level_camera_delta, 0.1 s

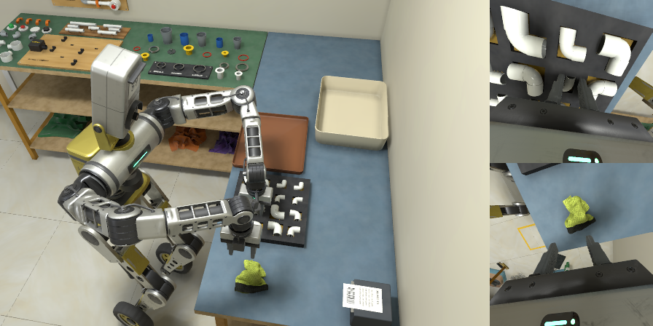R -27 1108 675, 0 100 0, 98 0 -19, 55. L 19 1255 934, 0 100 0, -98 0 20, 27. Base. Camera 1292, -1 73 68, 100 2 0

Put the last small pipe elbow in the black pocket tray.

R500500500 L500499500500500500505 B500500500
